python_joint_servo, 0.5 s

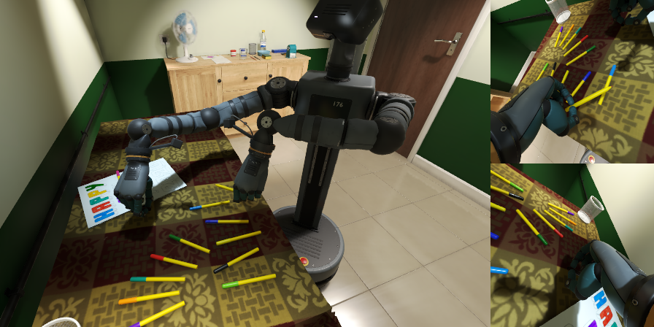R joints 63 48 -33 53 74 -71 -32, 584 -378 791, 5 3 -100, 93 37 6, 0, tips 17 36 106, 19 55 109, 7 45 63, -10 43 56, -22 42 51. L joints 97 -5 -92 81 -109 81 -86, 432 -156 812, -19 -15 -97, -98 -3 20, 0, tips 17 -36 106, 19 -53 108, 6 -45 62, -10 -43 56, -22 -41 51. Torso joints 553. Camera 864 51 1266, -74 -34 -58, -42 91 1
right.servo_j([1.105, 0.841, -0.576, 0.932, 1.292, -1.241, -0.551])
right.gripper.move(0.000)
right.move_thumb(0.017, 0.036, 0.106)
right.move_index(0.019, 0.055, 0.109)
right.move_middle(0.007, 0.045, 0.063)
right.move_ring(-0.010, 0.043, 0.056)
right.move_little(-0.022, 0.042, 0.051)
left.servo_j([1.688, -0.090, -1.599, 1.417, -1.901, 1.419, -1.503])
left.gripper.move(0.000)
left.move_thumb(0.017, -0.036, 0.106)
left.move_index(0.019, -0.053, 0.108)
left.move_middle(0.006, -0.045, 0.062)
left.move_ring(-0.010, -0.043, 0.056)
left.move_little(-0.022, -0.041, 0.051)
torso.move(0.553)

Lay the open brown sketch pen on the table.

right.servo_j([1.087, 0.800, -0.581, 0.831, 1.284, -1.198, -0.633])
right.move_thumb(0.018, 0.045, 0.101)
right.move_index(0.021, 0.044, 0.101)
right.move_ring(-0.010, 0.043, 0.055)
right.move_little(-0.022, 0.041, 0.052)
left.servo_j([1.631, -0.062, -1.625, 1.684, -2.155, 1.347, -1.526])
left.move_thumb(0.018, -0.046, 0.101)
left.move_index(0.021, -0.044, 0.102)
left.move_middle(0.006, -0.044, 0.063)
left.move_little(-0.021, -0.041, 0.052)
